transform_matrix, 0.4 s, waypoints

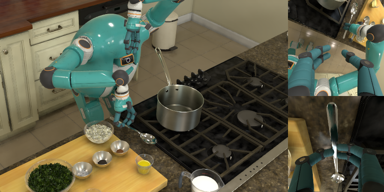R 511 -306 950, 16 2 -99, -11 99 0, 5, tips 0 -13 129, 12 10 130, -12 9 131. L 357 -157 1209, 23 -30 -93, 34 -86 37, 28, tips 0 23 146, 12 -22 147, -12 -22 147. Camera 1562 -1239 2108, -58 57 -58, 67 74 6
right matrix: -0.981 -0.115 0.157 0.511 -0.113 0.993 0.023 -0.306 -0.158 0.005 -0.987 0.950; gripper: 0.005; thumb: 0.000 -0.013 0.129; index: 0.012 0.010 0.130; middle: -0.012 0.009 0.131
left matrix: 0.910 0.345 0.230 0.357 0.404 -0.864 -0.302 -0.157 0.095 0.368 -0.925 1.209; gripper: 0.028; thumb: 0.000 0.023 0.146; index: 0.012 -0.022 0.147; middle: -0.012 -0.022 0.147

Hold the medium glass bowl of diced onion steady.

right matrix: -0.978 -0.141 0.155 0.509 -0.140 0.990 0.018 -0.313 -0.156 -0.004 -0.988 0.978; gripper: 0.000; thumb: 0.000 -0.010 0.128; index: 0.012 0.007 0.129; middle: -0.012 0.007 0.129
left matrix: 0.910 0.345 0.231 0.357 0.404 -0.864 -0.302 -0.157 0.095 0.368 -0.925 1.209
